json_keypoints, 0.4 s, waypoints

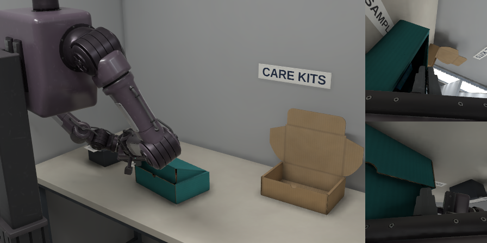R 397 114 97, 48 51 -71, -72 69 0, 0. L 470 131 109, 72 -64 -29, 36 -1 93, 4. Base. Camera -509 -1260 832, 60 73 -33, 77 -64 -3
{"right": {"points": [339.6, 52.8, 182.2, 404.7, 106.8, 96.5, 390.2, 120.7, 96.6]}, "left": {"points": [383.8, 206.8, 143.6, 474.0, 130.3, 120.0, 465.4, 130.7, 97.9]}, "base": [0.0, 0.0, 0.000]}

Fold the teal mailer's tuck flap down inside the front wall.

{"right": {"points": [332.1, 52.7, 182.9, 398.1, 106.7, 97.9, 383.5, 120.8, 97.9]}, "left": {"points": [376.1, 209.0, 124.9, 466.6, 131.4, 107.9, 461.0, 131.7, 88.6]}, "base": [0.1, 0.0, 0.000]}
